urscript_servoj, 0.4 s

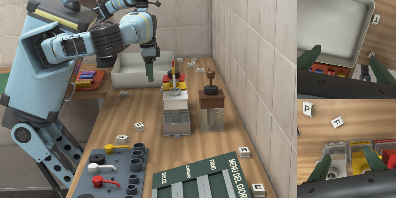R joints 131 46 -97 120 -78 88 66, 421 -183 215, 1 0 -100, -13 99 0, 72. L joints 123 78 -72 117 104 -112 41, 383 404 292, 0 0 -100, -2 -100 0, 110. Torso joints 424. Base. Camera 481 -1792 684, -4 94 -33, 100 2 -6
servoj([2.2794, 0.7966, -1.6861, 2.0900, -1.3663, 1.5444, 1.1468]) # right
rq_move(88) # right
servoj([2.1401, 1.3624, -1.2632, 2.0411, 1.8137, -1.9478, 0.7149]) # left
rq_move(0) # left
set_torso([0.424])
set_base([0.000, 0.000, 0.0000])

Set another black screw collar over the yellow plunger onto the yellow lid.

servoj([2.2064, 1.1198, -1.6839, 2.2997, -1.4585, 1.5652, 0.4660]) # right
servoj([2.1398, 1.3620, -1.2636, 2.0421, 1.8130, -1.9480, 0.7160]) # left
